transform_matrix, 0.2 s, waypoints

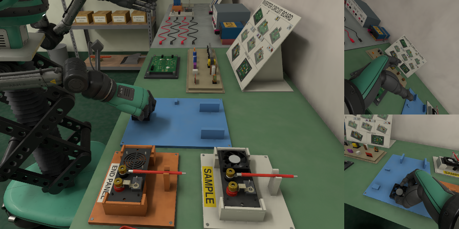R 364 -347 35, 19 49 -85, 93 -36 0, 21, tips 16 22 124, 16 72 125, 6 44 67, -10 41 60, -21 40 54. L 448 10 267, 41 -88 -21, -88 -45 13, 96, tips 15 12 123, 21 -106 124, 4 -106 125, -13 -107 122, -28 -104 102. Camera 301 -926 399, 21 80 -56, 96 -27 -3
right matrix: 0.304 0.933 0.190 0.364 0.793 -0.359 0.493 -0.347 0.528 0.001 -0.849 0.035; gripper: 0.021; thumb: 0.016 0.022 0.124; index: 0.016 0.072 0.125; middle: 0.006 0.044 0.067; ring: -0.010 0.041 0.060; little: -0.021 0.040 0.054
left matrix: 0.215 -0.885 0.414 0.448 -0.134 -0.446 -0.885 0.010 0.968 0.135 -0.214 0.267; gripper: 0.096; thumb: 0.015 0.012 0.123; index: 0.021 -0.106 0.124; middle: 0.004 -0.106 0.125; ring: -0.013 -0.107 0.122; little: -0.028 -0.104 0.102

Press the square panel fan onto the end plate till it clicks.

right matrix: 0.303 0.934 0.192 0.362 0.793 -0.358 0.493 -0.360 0.529 0.003 -0.849 0.069; gripper: 0.006; thumb: 0.016 0.029 0.123; index: 0.016 0.065 0.124; middle: 0.006 0.044 0.065; ring: -0.010 0.042 0.058; little: -0.021 0.041 0.052
left matrix: 0.214 -0.885 0.414 0.448 -0.134 -0.446 -0.885 0.010 0.968 0.134 -0.214 0.268
